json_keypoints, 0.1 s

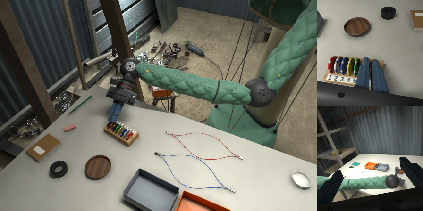R 725 -153 498, 25 97 -7, 97 -25 -1, 110. L 993 220 64, 58 56 -60, 53 -81 -24, 5. Camera 1058 829 735, -27 -65 -71, -93 38 1
{"right": {"points": [694.5, -268.5, 506.6, 661.9, -136.2, 498.8, 787.7, -169.2, 497.6]}, "left": {"points": [923.1, 153.0, 135.7, 999.4, 209.6, 61.2, 985.8, 230.2, 67.3]}}

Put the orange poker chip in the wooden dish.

{"right": {"points": [694.2, -268.5, 506.9, 661.7, -136.2, 498.9, 787.4, -169.2, 497.9]}, "left": {"points": [922.3, 154.2, 133.4, 999.3, 209.3, 58.5, 984.5, 231.9, 64.9]}}
